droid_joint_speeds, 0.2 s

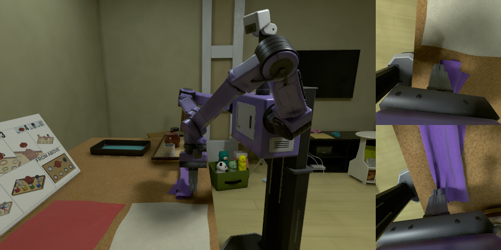R joints 101 17 79 111 -59 -88 -137, 371 45 33, 2 9 -100, 97 -24 0, 2. L joints 148 30 23 125 -49 -63 -28, 419 237 33, 5 19 -98, 97 -24 0, 2. Torso joints 677. Base. Camera 547 900 410, -16 -96 -22, -99 17 -1

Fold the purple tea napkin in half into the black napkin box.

[0.01, -0.01, 0.01, -0.01, 0.01, -0.01, 0.00, 0.97, 0.01, 0.02, 0.01, 0.00, 0.00, -0.02, 0.00, 0.98, -0.005, 0.000, 0.000, 0.00]
